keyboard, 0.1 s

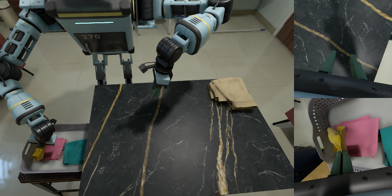R -555 836 281, -46 89 -3, 89 46 4, 3. L 42 544 430, -20 98 -10, -8 9 99, 36. Base. Camera 1471, 1 81 58, 100 -1 0

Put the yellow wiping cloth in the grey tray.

R> d4 f3
